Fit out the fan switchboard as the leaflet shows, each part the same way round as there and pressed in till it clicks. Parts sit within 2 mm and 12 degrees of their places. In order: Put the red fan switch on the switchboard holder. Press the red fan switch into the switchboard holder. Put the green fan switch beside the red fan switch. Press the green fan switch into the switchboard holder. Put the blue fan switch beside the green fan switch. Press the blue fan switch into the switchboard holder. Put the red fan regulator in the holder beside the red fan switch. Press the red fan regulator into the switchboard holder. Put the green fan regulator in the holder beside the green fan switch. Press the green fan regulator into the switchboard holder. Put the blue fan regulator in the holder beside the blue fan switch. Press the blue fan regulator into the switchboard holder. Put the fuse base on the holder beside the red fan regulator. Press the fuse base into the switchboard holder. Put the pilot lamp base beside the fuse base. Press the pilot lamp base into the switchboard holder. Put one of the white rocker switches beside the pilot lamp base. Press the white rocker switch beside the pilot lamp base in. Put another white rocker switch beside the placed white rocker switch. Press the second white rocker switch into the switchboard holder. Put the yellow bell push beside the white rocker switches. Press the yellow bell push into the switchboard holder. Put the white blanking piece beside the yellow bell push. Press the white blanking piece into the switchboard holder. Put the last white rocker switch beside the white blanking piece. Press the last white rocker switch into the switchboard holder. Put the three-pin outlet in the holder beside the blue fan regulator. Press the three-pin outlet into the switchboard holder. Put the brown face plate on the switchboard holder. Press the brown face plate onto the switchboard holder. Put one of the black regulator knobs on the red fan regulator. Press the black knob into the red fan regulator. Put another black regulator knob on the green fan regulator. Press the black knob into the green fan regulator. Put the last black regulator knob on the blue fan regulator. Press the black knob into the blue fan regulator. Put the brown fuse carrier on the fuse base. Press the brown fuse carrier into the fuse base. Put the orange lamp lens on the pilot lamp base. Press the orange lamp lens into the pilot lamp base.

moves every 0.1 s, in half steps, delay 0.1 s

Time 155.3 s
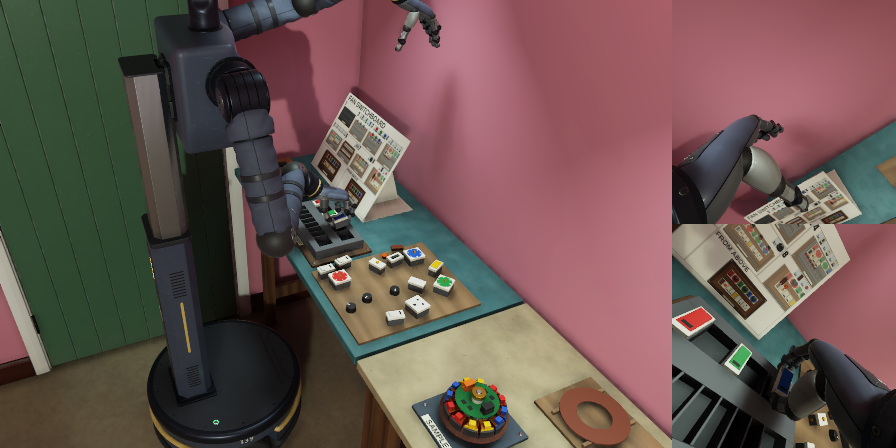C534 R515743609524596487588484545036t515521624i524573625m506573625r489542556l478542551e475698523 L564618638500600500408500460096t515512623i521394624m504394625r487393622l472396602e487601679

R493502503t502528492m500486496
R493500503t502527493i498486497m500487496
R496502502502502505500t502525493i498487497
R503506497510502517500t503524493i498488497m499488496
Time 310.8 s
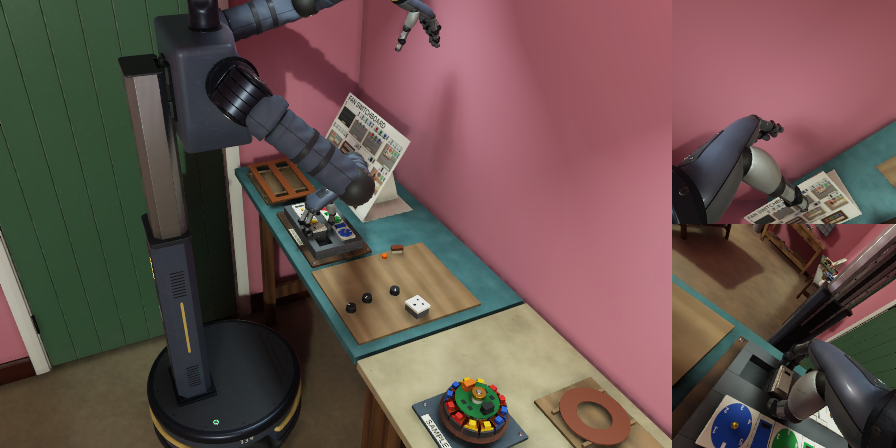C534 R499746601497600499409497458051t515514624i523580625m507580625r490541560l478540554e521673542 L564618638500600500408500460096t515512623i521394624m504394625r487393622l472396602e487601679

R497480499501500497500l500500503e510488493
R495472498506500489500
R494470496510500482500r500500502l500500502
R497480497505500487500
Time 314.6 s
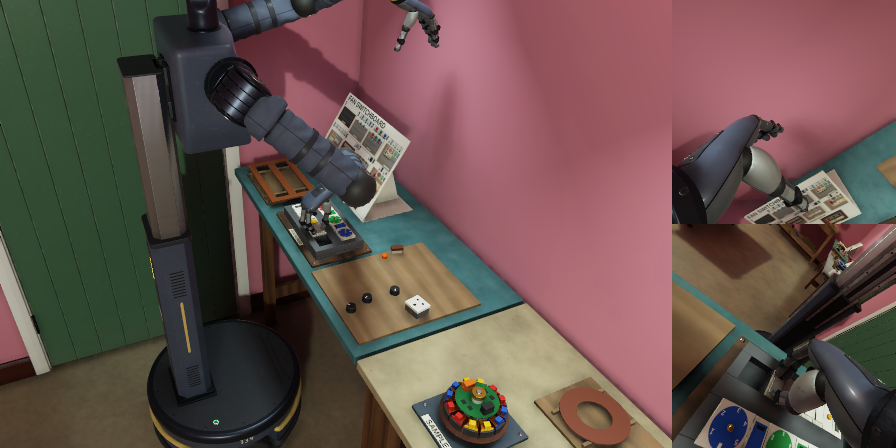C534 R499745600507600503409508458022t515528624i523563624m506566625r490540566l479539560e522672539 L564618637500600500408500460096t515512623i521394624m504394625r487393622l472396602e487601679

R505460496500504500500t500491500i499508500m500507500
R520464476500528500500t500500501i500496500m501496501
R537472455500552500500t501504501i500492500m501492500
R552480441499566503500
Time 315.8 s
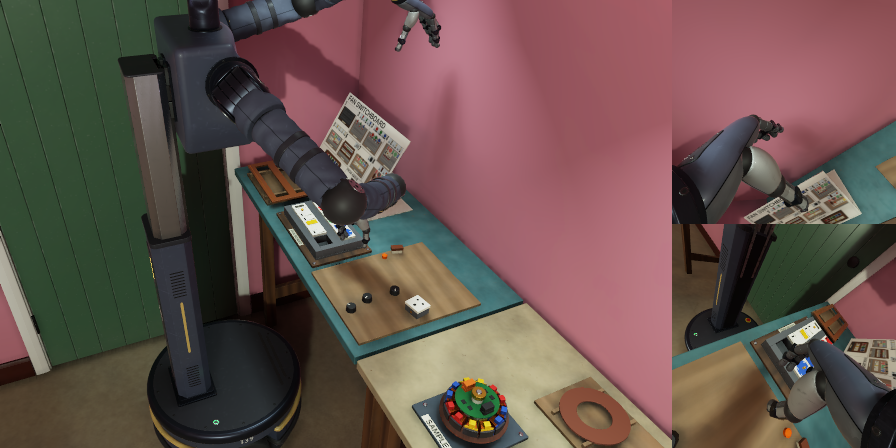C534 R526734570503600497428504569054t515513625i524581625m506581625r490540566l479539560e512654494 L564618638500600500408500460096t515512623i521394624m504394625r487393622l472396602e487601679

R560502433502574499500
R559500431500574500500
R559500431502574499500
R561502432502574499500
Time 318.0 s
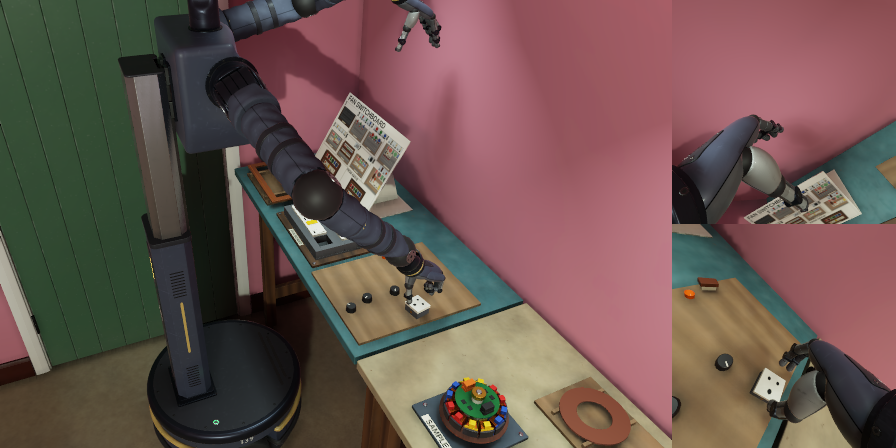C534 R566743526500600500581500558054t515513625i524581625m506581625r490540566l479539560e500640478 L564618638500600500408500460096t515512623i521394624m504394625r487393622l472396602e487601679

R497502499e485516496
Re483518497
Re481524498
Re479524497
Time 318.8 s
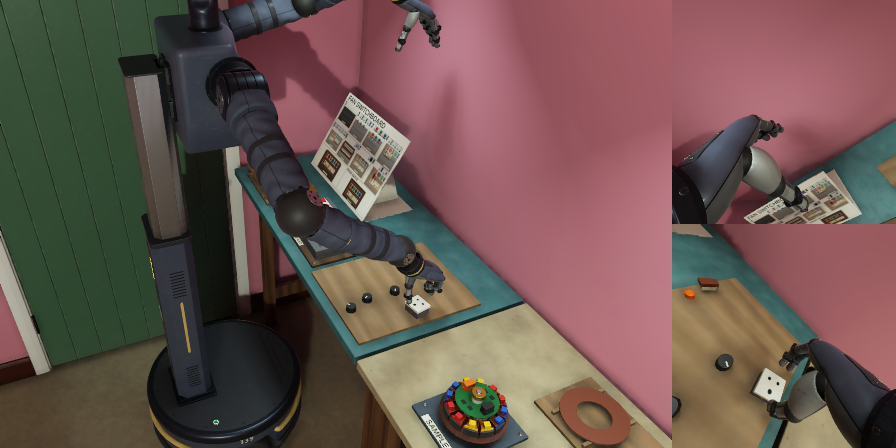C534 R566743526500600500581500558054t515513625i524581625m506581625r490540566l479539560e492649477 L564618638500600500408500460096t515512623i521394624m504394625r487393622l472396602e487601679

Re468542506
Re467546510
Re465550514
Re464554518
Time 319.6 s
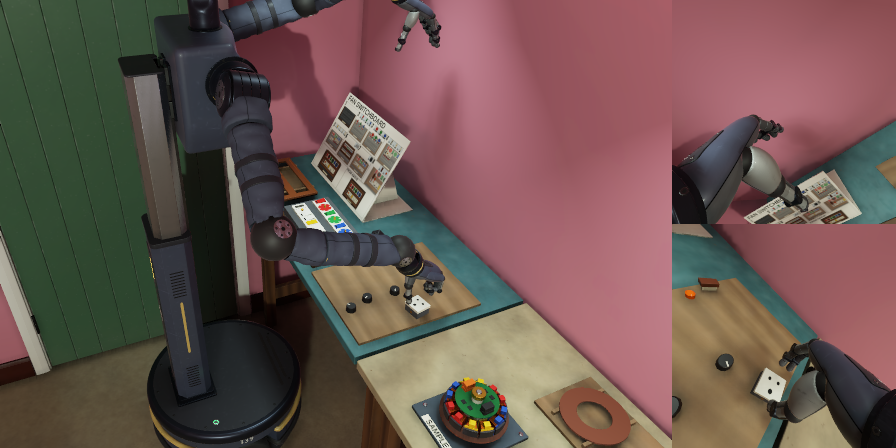C534 R566744526500600500581500558054t515513625i524581625m506581625r490540566l479539560e478668482 L564618638500600500408500460096t515512623i521394624m504394625r487393622l472396602e487601679

hold
R500504500
R498524501
R499546503
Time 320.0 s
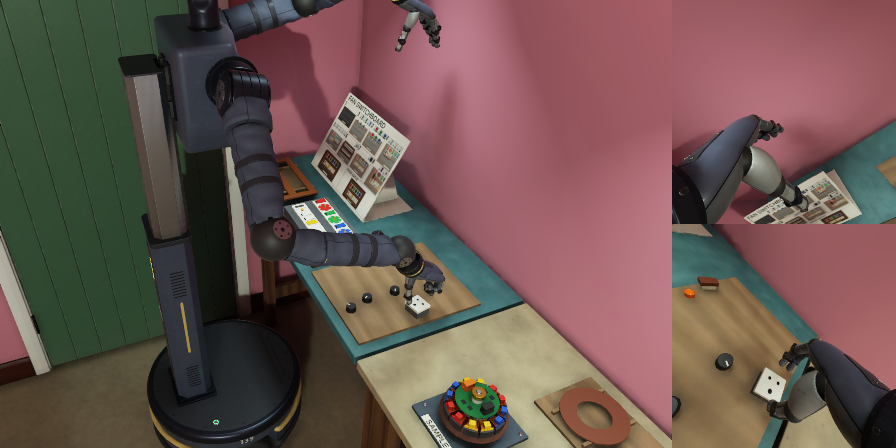C534 R566744526500600500581500558054t515513625i524581625m506581625r490540566l479539560e478669483 L564618638500600500408500460096t515512623i521394624m504394625r487393622l472396602e487601679

R499544503
R501530502
R500514500
hold
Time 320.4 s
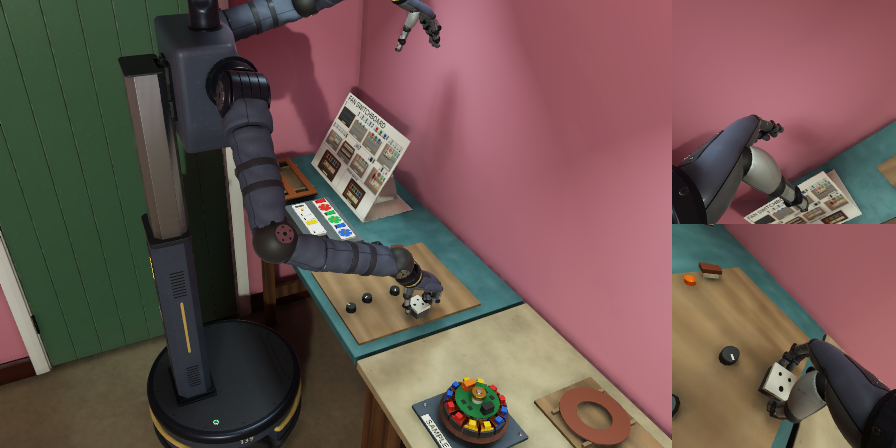C534 R566753527500600500581500558054t515513625i524581625m506581625r490540566l479539560e478673486 L564618638500600500408500460096t515512623i521394624m504394625r487393622l472396602e487601679

hold
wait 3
Rt500507500i500492500m500492500
Rt500510500i500489500m500489500
Rt500499500i500499500m500500501
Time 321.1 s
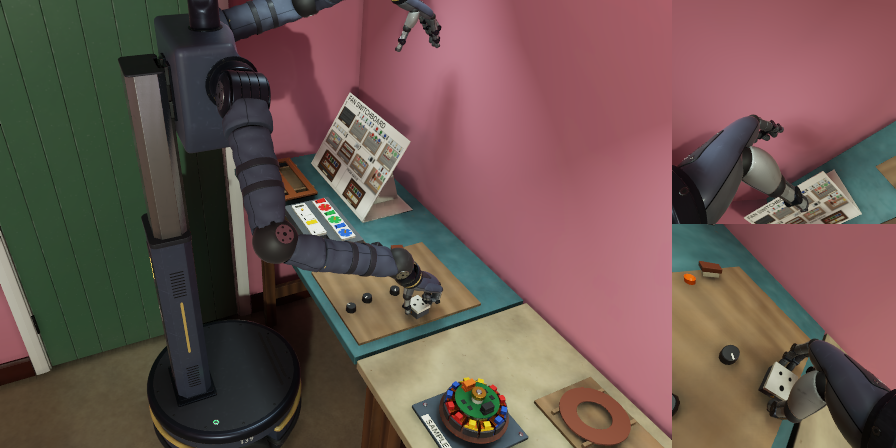C534 R566753526500600500581500558051t515514625i524580625m506580625r490540566l479539560e478673487 L564618638500600500408500460096t515512623i521394624m504394625r487393622l472396602e487601679

Rt500510498i499496499m500496499r500500499l500500499
Rt502527493i499488498m500489496r500500497l500500497
Rt504542485i498478495m499479493
Rt504539485i498478495m499480493r500500497l501500497
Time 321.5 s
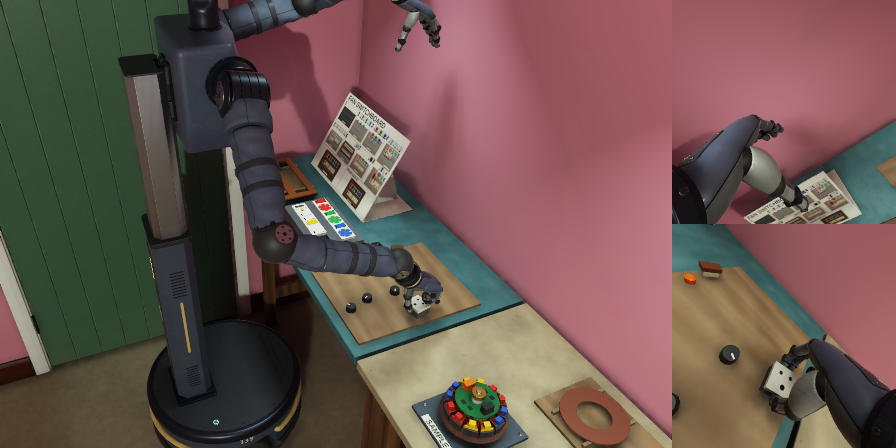C534 R566753526500600500581500558038t515521624i523574625m506574625r490540565l479539559e478673487 L564618638500600500408500460096t515512623i521394624m504394625r487393622l472396602e487601679

Rt504540484i498477493m499478492r500500497l501501498
R500492500t504539484l501501498
R500476500t504537486i498479494m499481493r500500497l500500498
R500460500t503533489i498482496m499483495l500500498
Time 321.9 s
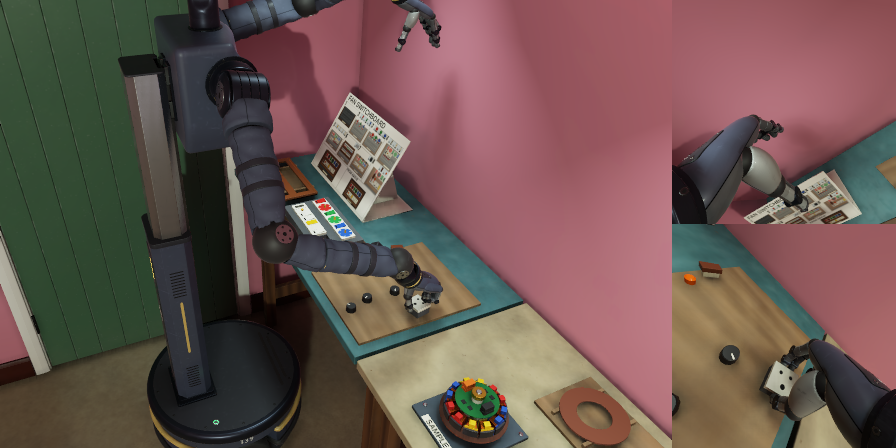C534 R566752526500600500581500558036t515522624i524573625m506573625r490540561l479540555e478673486 L564618638500600500408500460096t515512623i521394624m504394625r487393622l472396602e487601679

R500446500t502528492i498485497m500486496r500501497l500500498
R490444511501486502500t502524493i499487497m500488497l500501498
R472456530503460501500t502520495i499488498m500489497r500501498l500501498
R458468543504440500500t501517496i499490498m499491498r500501498
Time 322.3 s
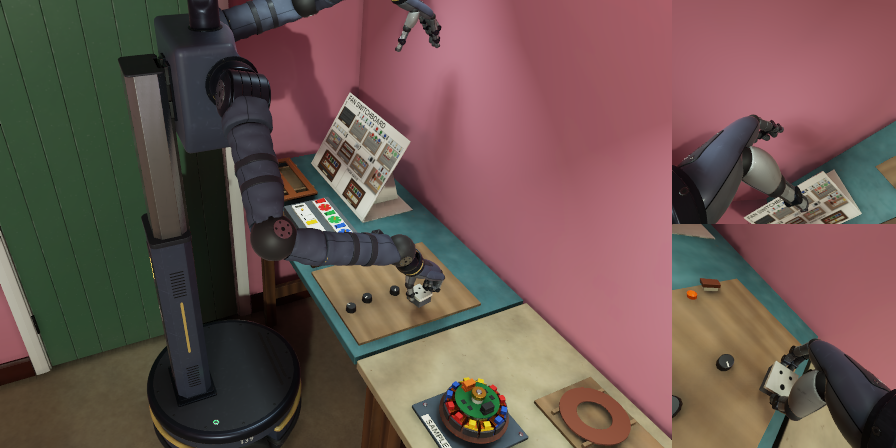C534 R565742527500600500579500561037t515522624i523573625m507573625r490541558l479541553e478667482 L564618638500600500408500460096t515512623i521394624m504394625r487393622l472396602e487601679

R451472551504430500500l500501499e509490496
R448478555507426501500t501518496i499489498m500490497r499501499
R446486560507424501500t502523494i499487497m500488496r499502499
R444494561505424502500t502527492i499485496m500486495
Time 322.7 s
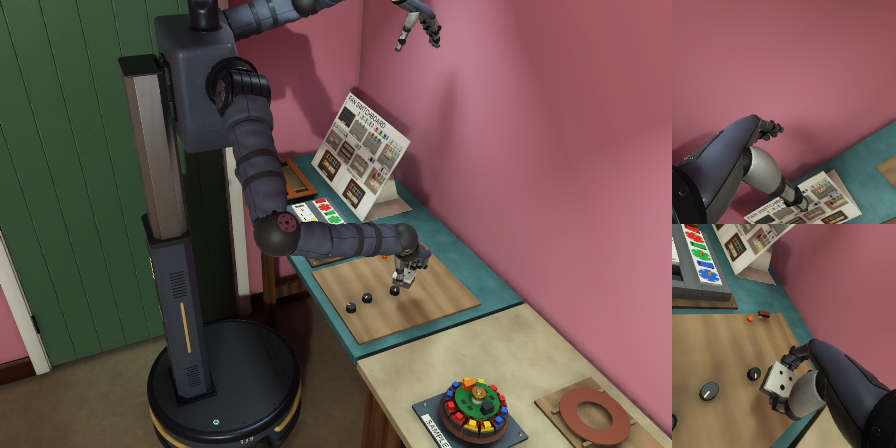C534 R555736538499600503540498591037t515521624i523573625m506573625r490542556l478542551e481664480 L564618638500600500408500460096t515512623i521394624m504394625r487393622l472396602e487601679

R444498561506424504500t502528491
R444500561506422504500t503529491i498485496
R445500562504422505500t503530491m499486496
R445500562502424505500i498484496
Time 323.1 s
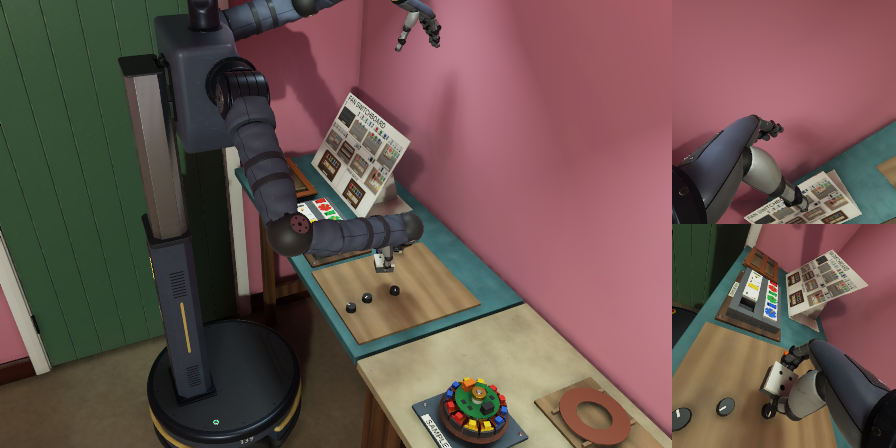C534 R542735551495600505484494599036t515521624i524572625m507573625r490543556l478542551e487668486 L564618638500600500408500460096t515512623i521394624m504394625r487393622l472396602e487601679

R445500562502424505500
R445500562502424505500t503528492i499485497m499487496
R445500562501424506500t503526493i499486497
R445500562501426506500t503525493i499487497m500488496
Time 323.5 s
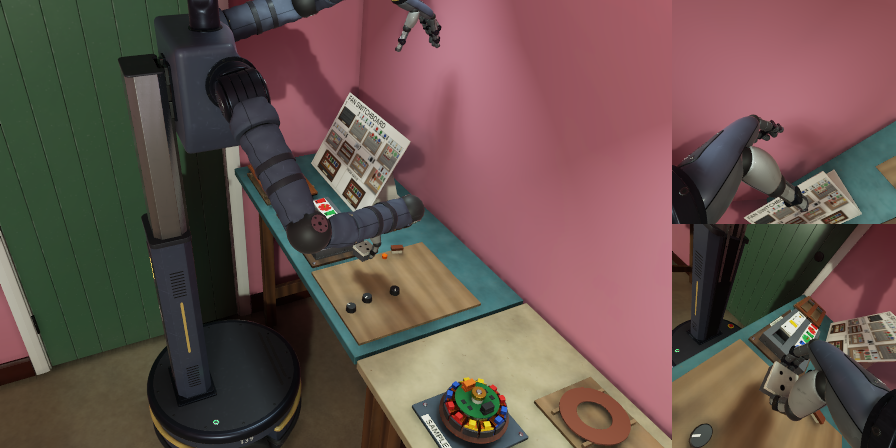C534 R530735564489599503433491574036t515521624i523572625m506573625r490543556l478542551e497674497 L564618638500600500408500460096t515512623i521394624m504394625r487393622l472396602e487601679

R445500562499426507500t502524494m500489497
R443502563499424507500t502523494e545516580
R443504563498424505500i499488497e561494580
R445508562498426505500e568480586
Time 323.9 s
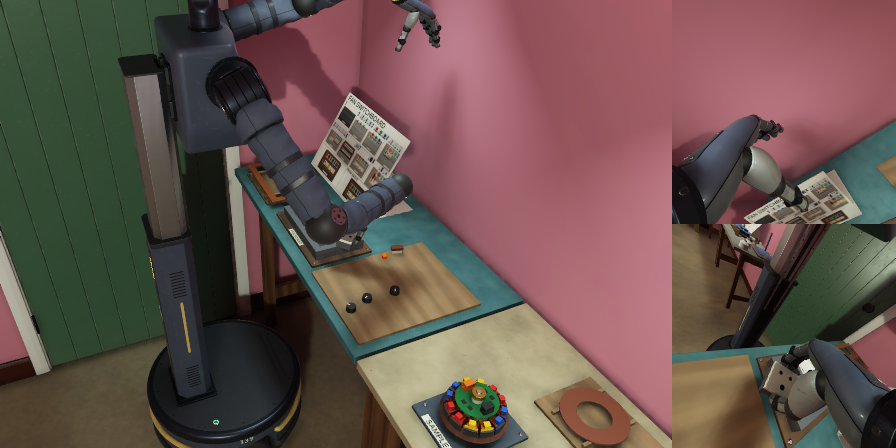C534 R518735577485599495404487526037t515521624i524573625m506573625r490543556l478542551e506680514 L564618638500600500408500460096t515512623i521394624m504394625r487393622l472396602e487601679

R444512561498426505500e565476598
R451514551497436503500t502524493i499487497e550478596
R462510537496452502500t502525493i499486497m499488496e531484578
R477514522496472502500t502526493e514492551
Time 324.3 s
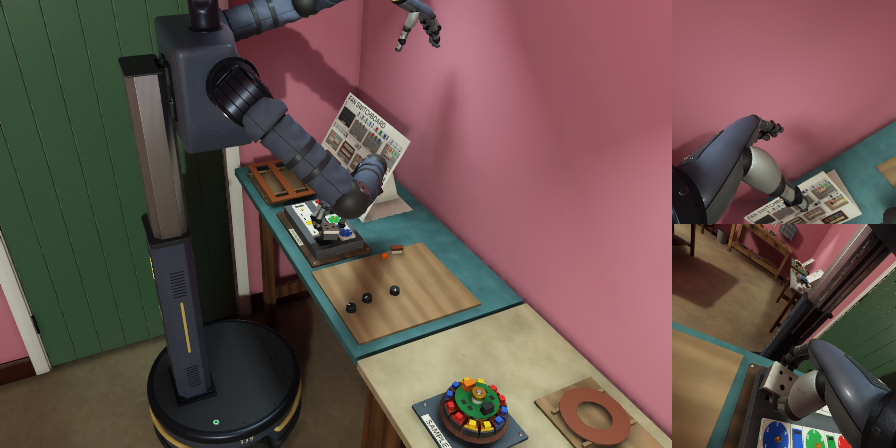C534 R506738589488598486405484473037t515521624i524573625m506573625r490543556l478542551e519675534 L564618638500600500408500460096t515512623i521394624m504394625r487393622l472396602e487601679

R490522507498488501500t502527493i498485497m500487496
R498520501m500487496
R500510500503500501500
Rt502525493i499486497m499488496
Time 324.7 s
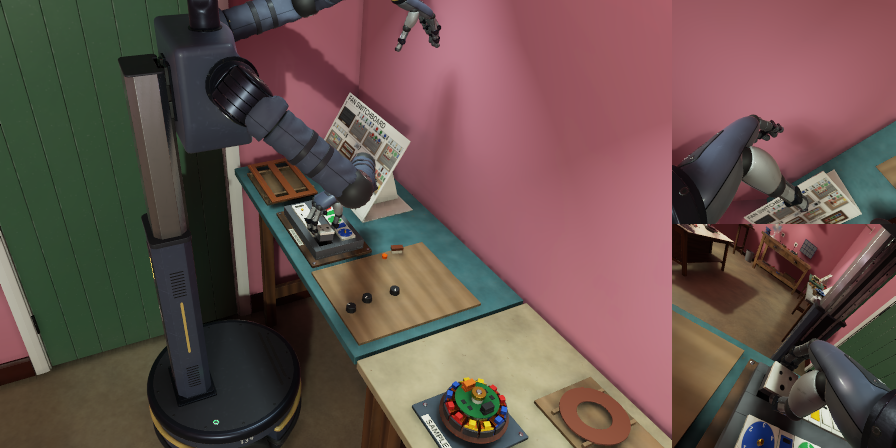C534 R503742592489598482410483461037t515521624i524572625m507573625r490543556l478542551e520675541 L564618638500600500408500460096t515512623i521394624m504394625r487393622l472396602e487601679

hold
Rt502523494i499488497m499489497
hold
Rt502522494m500490497
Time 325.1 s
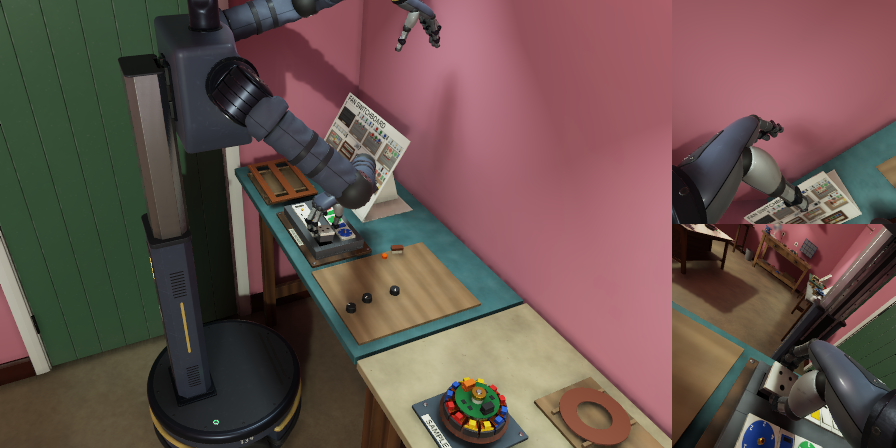C534 R503742592489598483410483461037t515521624i524572625m506573625r490543556l478542551e520675541 L564618638500600500408500460096t515512623i521394624m504394625r487393622l472396602e487601679

R497504499497500499500
R496508500t502523494m500489497
R496510502498500501500t502525493i498486497m499488496
R498510501t502527492
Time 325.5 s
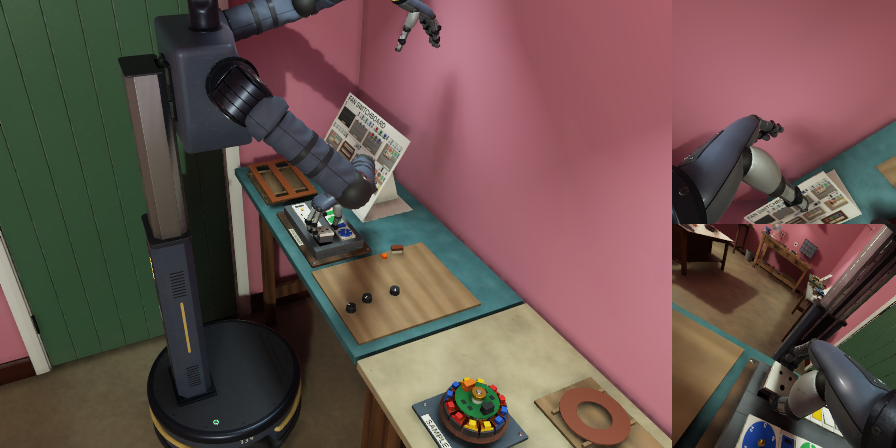C534 R503743592489598482410483461037t515521624i524572625m507573625r490543556l478542551e520675542 L564618638500600500408500460096t515512623i521394624m504394625r487393622l472396602e487601679

R501508502
R502502505
R503500507
R503500507502500499500
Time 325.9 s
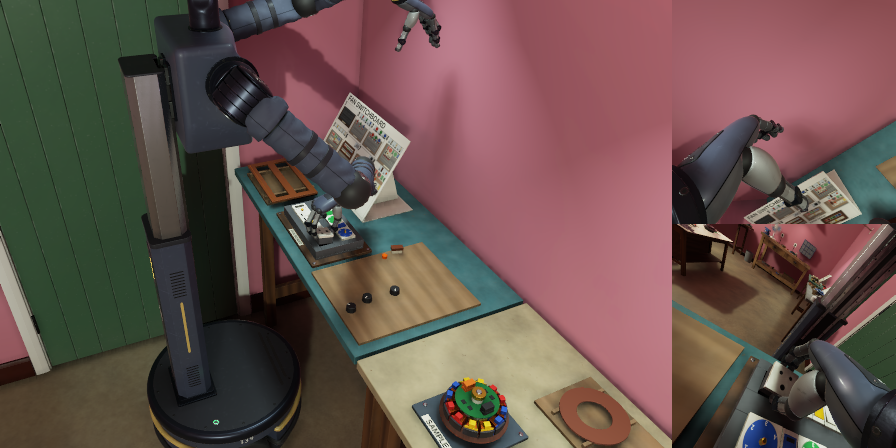C534 R503745593489598482410482461037t515521624i523573625m506573625r490543556l478542551e519676543 L564618638500600500408500460096t515512623i521394624m504394625r487393622l472396602e487601679

R500504504509500496500
R497508497516500491500
R496512495519498489500t501525493i499484496m500487496
R496510495518498492500
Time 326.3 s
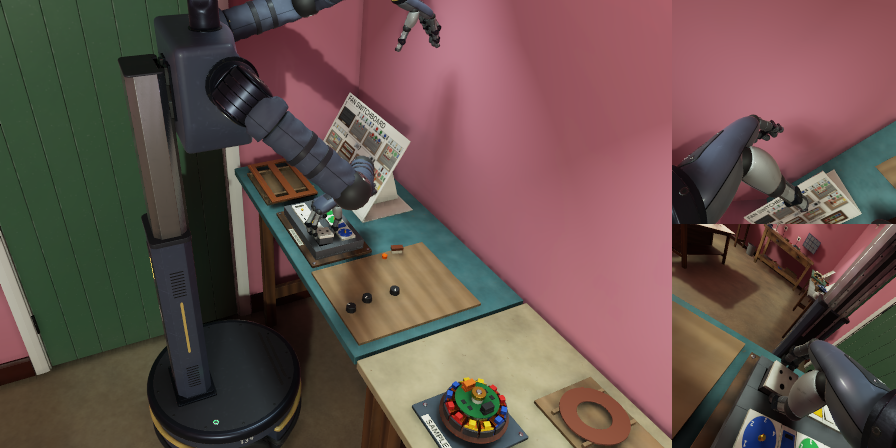C534 R503745593492599487409488460036t516522624i523573625m506573625r490543556l478542551e519676540 L564618637500600500408500460096t515512623i521394624m504394625r487393622l472396602e487601679

R496506495513500494500
R497504497507500497500t501524494i498486497
hold
R499502498t501523494m499489497
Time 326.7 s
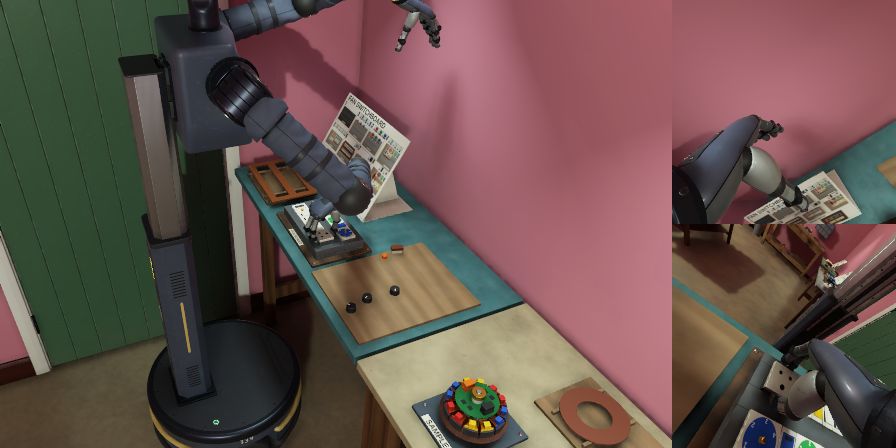C534 R503747592497600497409496458037t516521624i524573625m507573625r490543556l478542551e519675535 L564618638500600500408500460096t515512623i521394624m504394625r487393622l472396602e487601679

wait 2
Rt501518496i499490498m500491498
R497500499t500506499i500497499m500497499
Rt500499500i500501500m500501500
R500500500t500498500i500502500m500502500
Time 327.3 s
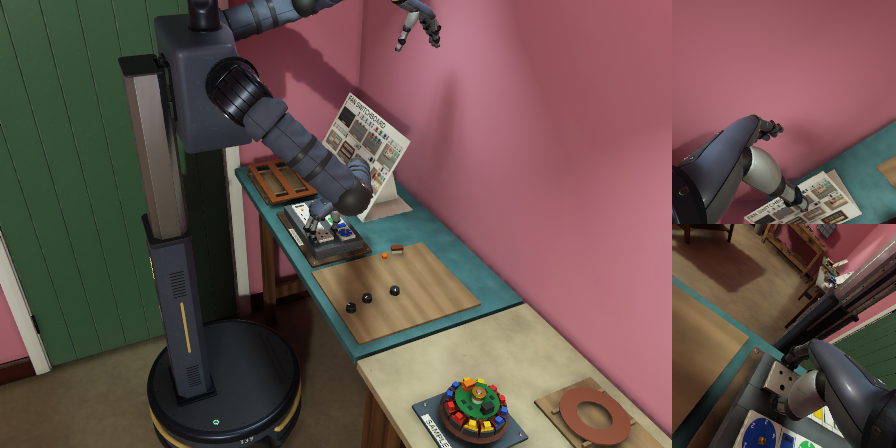C534 R503747592497600498409497458038t515521624i523573625m507573625r490543556l478542551e519675534 L564618638500600500408500460096t515512623i521394624m504394625r487393622l472396602e487601679

Rt500497500i500503500m500503500
R500498500t500496500i500504500m500504500
R500488500t500495500i500505500m500505500r500498504l501498503
R500478500m500503500r500499504l500499503
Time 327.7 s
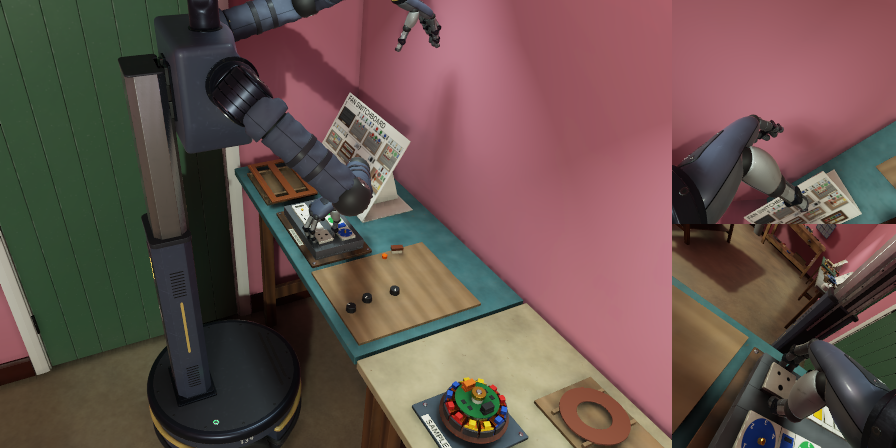C534 R503746592497600497409496458046t515516624i523577625m507577625r490543556l478542551e519675534 L564618638500600500408500460096t515512623i521394624m504394625r487393622l472396602e487601679

R501474497503500497500i500501500r500498507l501498505
R501476497504500494500l500499503
R499486498505500496500t499500500r500500504
Rr500500502l500500502
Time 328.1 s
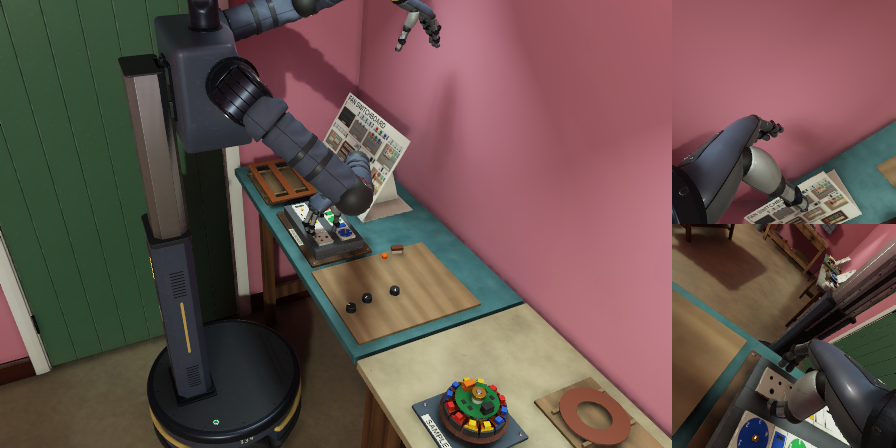C534 R503741592500600499409500458051t515514624i523579625m507579625r490540563l478540556e520673532 L564618638500600500408500460096t515512623i521394624m504394625r487393622l472396602e487601679

R500500500t500501500r500500502
hold
Rt500504500i500496500m500495500r500500502l501499502
Rt500511500i500489500m500489500
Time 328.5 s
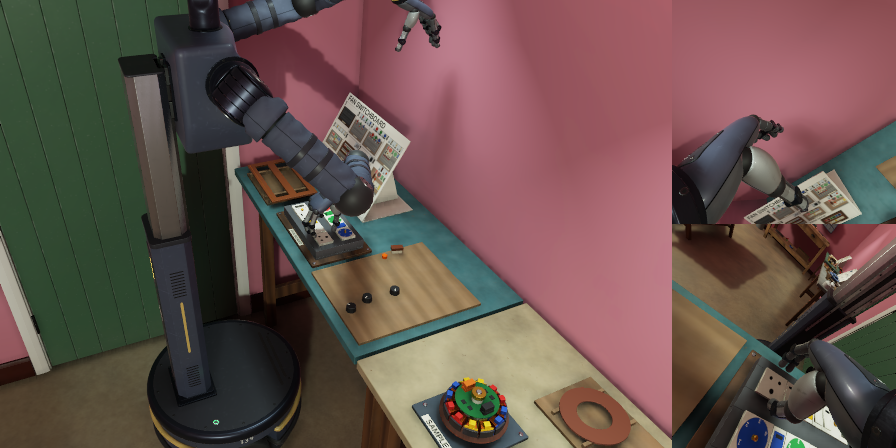C534 R503741592500600500409500458050t515514624i523579625m507579625r490541565l478540558e520673531 L564618638500600500408500460096t515512623i521394624m504394625r487393622l472396602e487601679

Rt500511499i500495500m500495499r500500499l501500500
Rt500501500m500498500r500499500l500500501
Rt500502500i500497500m500497500
Rt501506499i500495499m500495499r501500500l500501500
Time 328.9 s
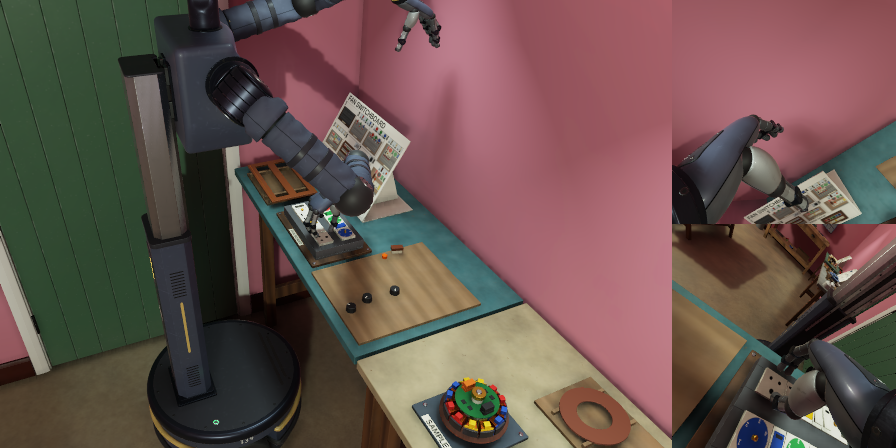C534 R503741592500600500409500458035t515522624i523573625m507572625r490540566l479539559e520673531 L564618638500600500408500460096t515512623i521394624m504394625r487393622l472396602e487601679

Rt502524493i499487497m499488496r500501498l501500498
Rt500501500i500499500m500499500r500501500l501500500
Rt501510498i499494499m500494499r500500499l500500499
R500502500t499488504i501505502m500505503r500500501l500500501
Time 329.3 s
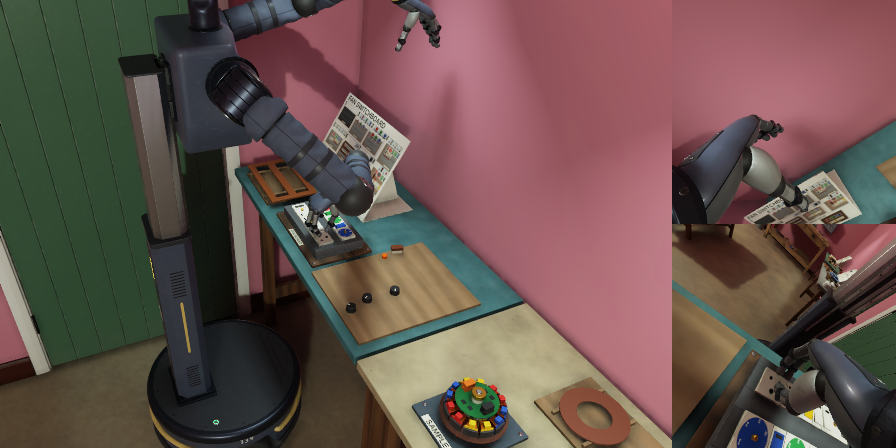C534 R503741592500600500409500458016t516534622i523565624m506565624r490540565l479539559e520673531 L564618638500600500408500460096t515512623i521394624m504394625r487393622l472396602e487601679

Rm500503501
R498504501m500505501
R498508501
R500514500
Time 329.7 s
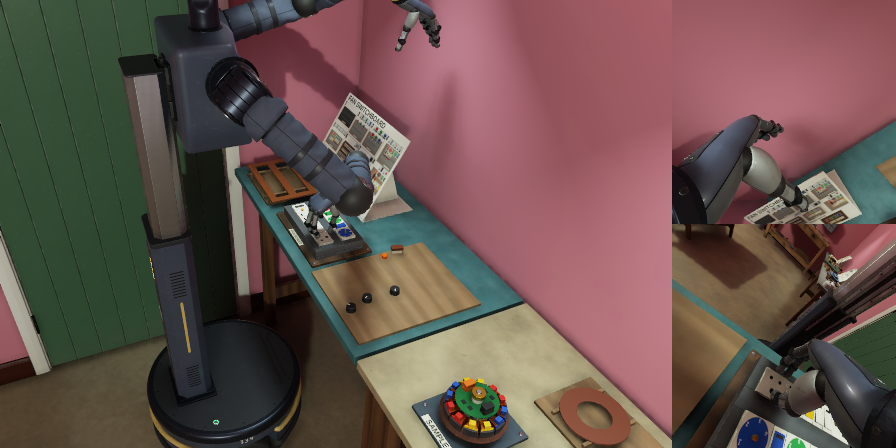C534 R503742592500600500409500458027t515526625i524568626m506568625r490540566l479539560e520673531 L564618638500600500408500460096t515512623i521394624m504394625r487393622l472396602e487601679

R500520500
R500522500
R500520500
R500522500
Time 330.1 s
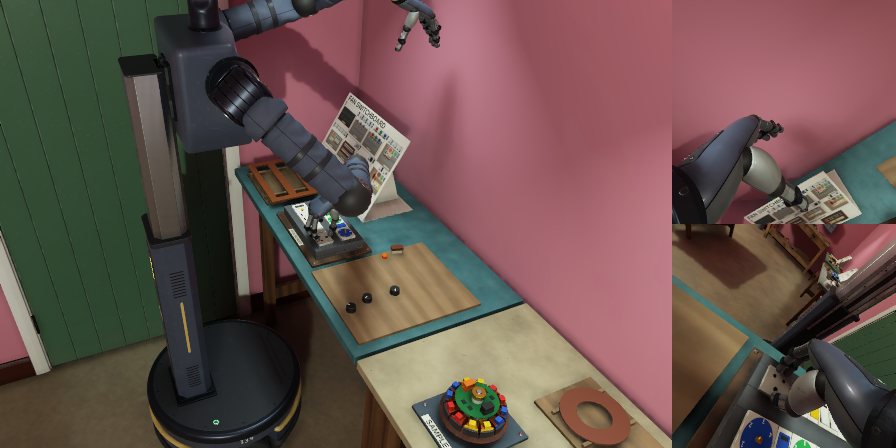C534 R503745592500600500409500458028t515525625i524568625m506569625r490540566l479539560e519674532 L564618638500600500408500460096t515512623i521394624m504394625r487393622l472396602e487601679

R502528499
R502528499m500501501
Rt500501499i500502501
hold
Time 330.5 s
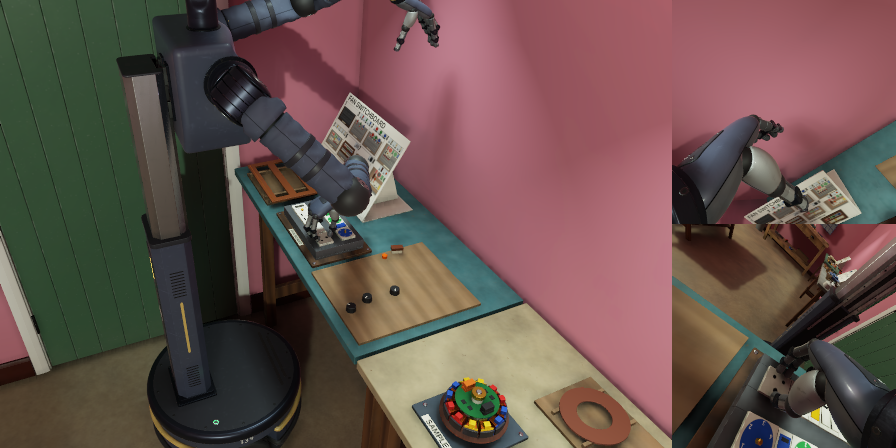C534 R503745592499600499409499458028t515524625i524567624m506567624r490540566l479539560e519675533 L563618637500600500408500460096t515512623i521394624m504394625r487393622l472396602e487601679

R503528501t500502500i499503502m500502502
R503524501t500498500i499508502m500506502 L503504501498500501500
R503510501t500497500i499509502m500508502 L496514495486504498500
R503494501i499510502m500508502 L487530491472508495500
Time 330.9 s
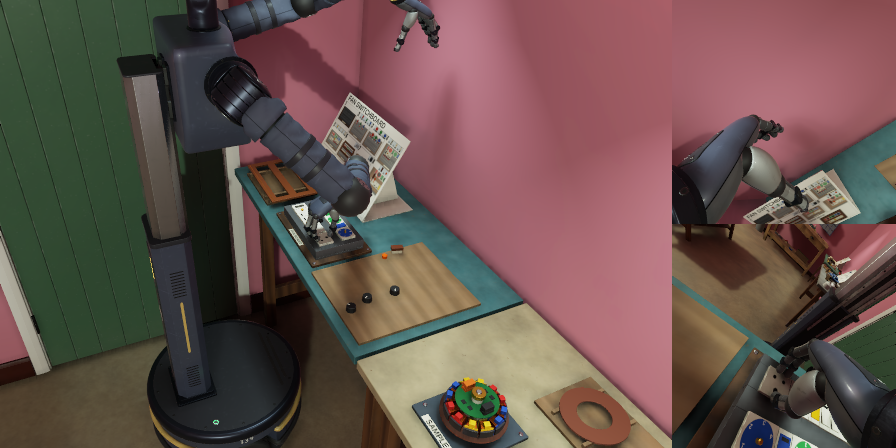C534 R503745592499600499409499458029t515524624i524567625m506568625r490540566l479539560e519675533 L563619637500600498408500460096t515512623i521394624m504394625r487393622l472396602e487601679

R500476500i500510502m501508502 L473548484457512493500
R499462494501502497500i501502500m501503500 L457560478443514491500
R509458461499510498500i501497499m500498499 L451566474438516489500
R521464425500518500500i500496499 L452568471436518490500e447628566
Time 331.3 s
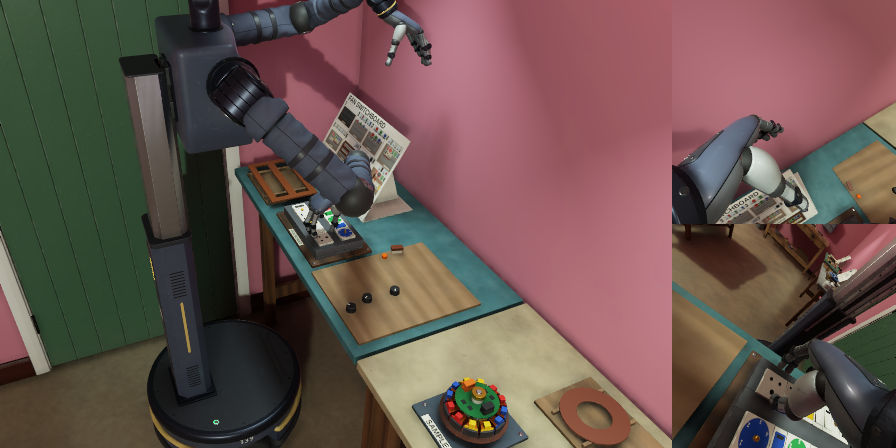C534 R503740591500600500409500459040t515521624i524576626m507576626r490540566l479539560e520673531 L557629632505593464405493470096t515512623i521394624m504394625r487393622l472396602e483617692

R530474398501522502500m500497499e491452394 L454572466436518490500
R534484386501524502500e483444391 L456574465436518490500
R535492383500524500500i500499500m500499500 L456574467436518490500
R535498383500524500500 L456570472439516491500
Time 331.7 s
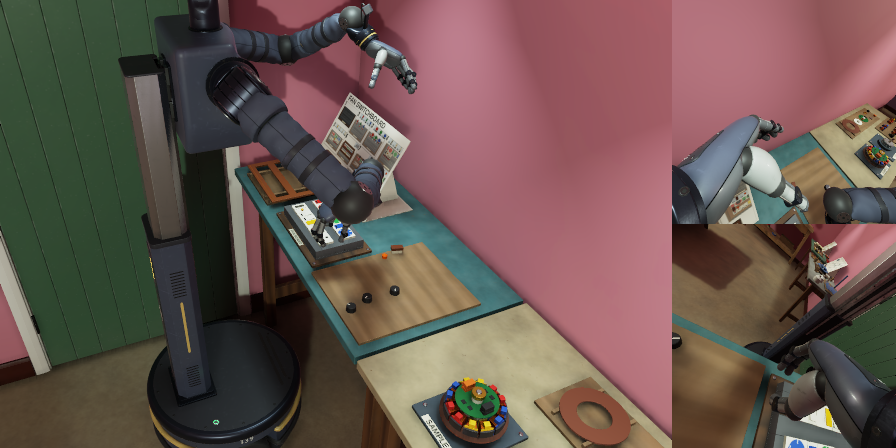C534 R510735568500600500403500475037t515521624i523573626m507573625r490540566l479539560e518663509 L547644623504566425401491487096t515512623i521394624m504394625r487393622l472396602e470646704

R533504384500524500500 L463558477448512493500
R533512384500524500500 L475542483462508493500
R534526386500524500500 L489522490480504496500
R532538393500522500500
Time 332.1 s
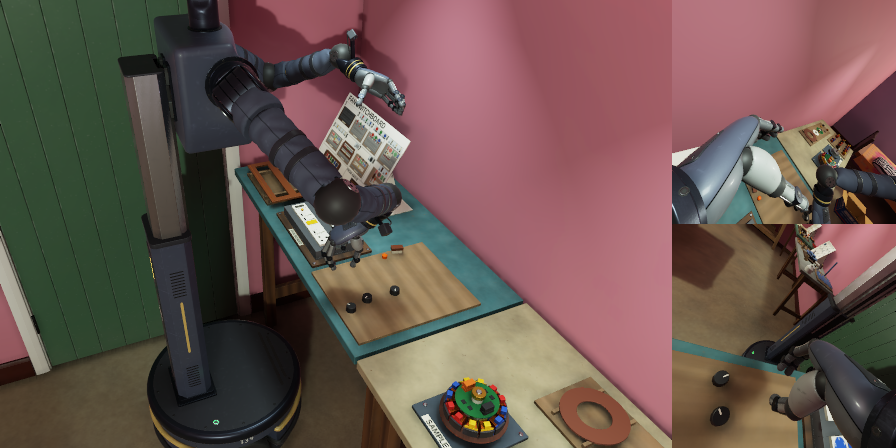C534 R517736543500600500400500494037t515521624i523572626m506572625r490540566l479539560e510652491 L540654618500537407400495498096t515512623i521394624m504394625r487393622l472396602e455668703

R524538417500518500500 L502502499
R515530447497512499500
R508514474497506499500
R501504493
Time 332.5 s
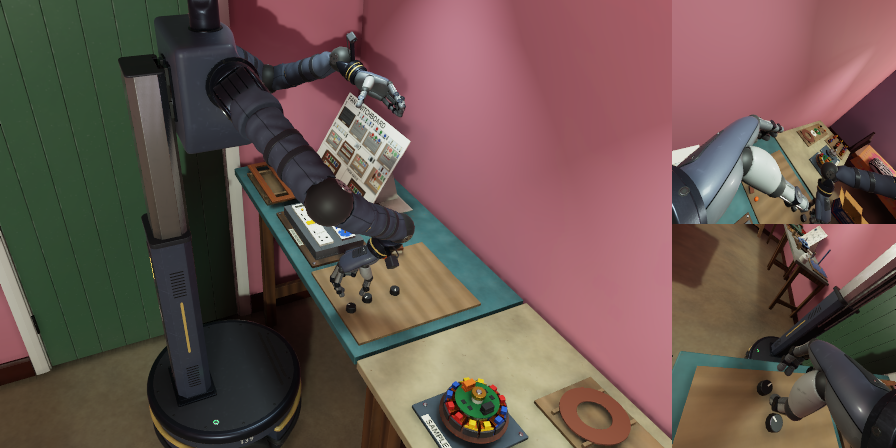C534 R522743527500600500400500506037t515521624i523572626m506572625r490540566l479539560e505648485 L540654618500536407400495498096t515512623i521394624m504394625r487393622l472396602e454670702

hold
hold
hold
hold
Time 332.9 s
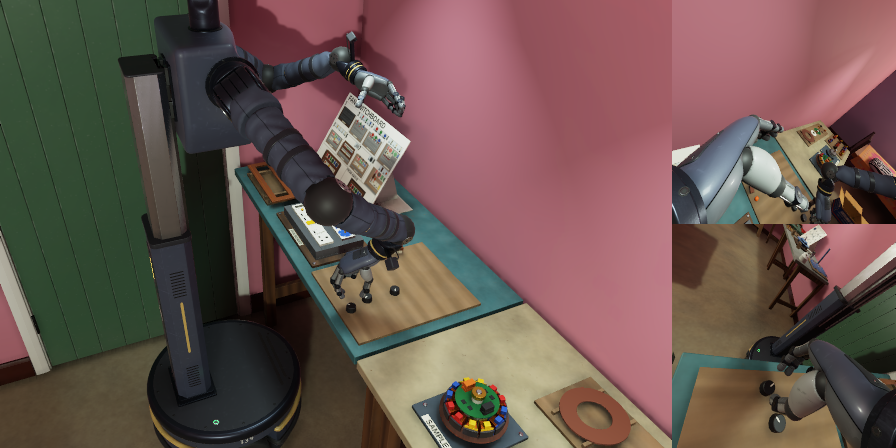C534 R522743527500600500400500506037t515521624i523572626m506572625r490540566l479539560e505648485 L540654618500536407400495498096t515512623i521394624m504394625r487393622l472396602e454670702

L498504501501500497500e496508495
L495508504503500492500e489520490
L494514507506500489500e484530483
L493520510509498485500e477538478
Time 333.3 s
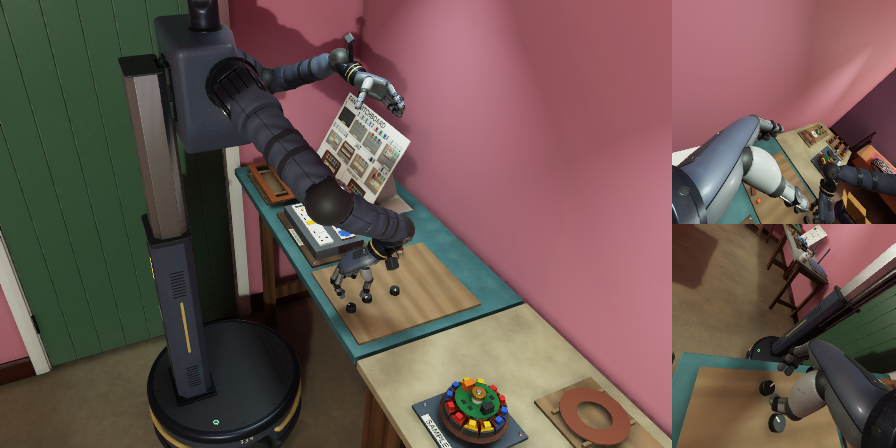C534 R522743527500600500400500506037t515521624i523572626m506572625r490540566l479539560e505648485 L540655618501538407400499498096t515512623i521394624m504394625r487393622l472396602e453672701

L491526515512494483500e469546470
L490532522514492483500e462552465
L491538533518488481500e455556459
L489548543520486482500e445558452
